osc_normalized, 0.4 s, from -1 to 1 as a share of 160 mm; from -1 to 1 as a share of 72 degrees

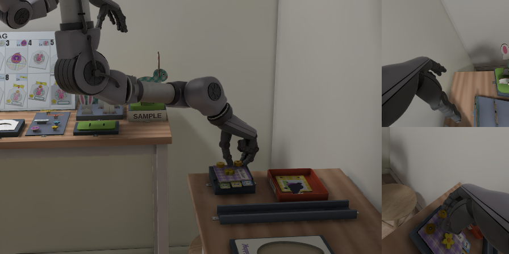R 418 -357 51, -1 -1 -100, 95 -31 -1, 23, tips 15 28 124, 22 66 125, 5 65 125, -11 41 60, -27 38 53. L 592 425 282, 0 0 -100, -100 0 0, 96, tips 15 12 123, 26 -105 124, 5 -106 125, -16 -106 122, -40 -102 103. Base. Camera -656 -1325 609, 65 69 -31, 73 -68 0

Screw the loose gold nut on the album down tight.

[-0.001, -0.009, -0.001, 0.003, -0.001, 0.607, 0.48, 0.000, 0.000, 0.000, 0.001, 0.007, 0.000, 0.000, 0.000, 0.000, 0.001, -0.001, 0.020, 0.002, 0.001, 0.024, 0.000, 0.000, 0.000, 0.000, 0.000, 0.000, -1.00, 0.000, 0.000, 0.000, 0.000, 0.000, 0.000, 0.000, 0.000, 0.000, 0.000, 0.000, 0.000, 0.000, 0.000, 0.000, 0.000, 0.000, 0.000]
